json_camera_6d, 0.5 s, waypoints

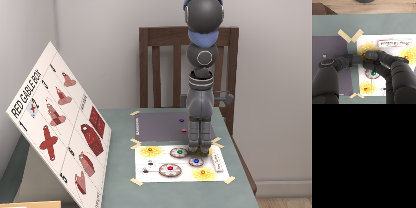R 110 116 1236, -1 91 42, -3 42 -91, 1, tips 0 -14 158, 15 12 160, -15 7 158. Base. Camera 1426, 1 -91 -42
{"arm": {"position": [0.110, 0.116, 1.236], "rotation": [1.000, 0.018, -0.023, -0.029, 0.418, -0.908], "gripper": 0.001, "thumb": [0.000, -0.014, 0.158], "index": [0.015, 0.012, 0.160], "middle": [-0.015, 0.007, 0.158]}, "base": [0.000, 0.000, 0.000]}

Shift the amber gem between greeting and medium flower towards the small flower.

{"arm": {"position": [0.111, 0.110, 1.234], "rotation": [1.000, 0.018, -0.023, -0.028, 0.418, -0.908], "gripper": 0.000, "thumb": [0.000, -0.009, 0.155], "index": [0.015, 0.005, 0.157], "middle": [-0.015, 0.006, 0.158]}, "base": [0.000, 0.000, 0.000]}
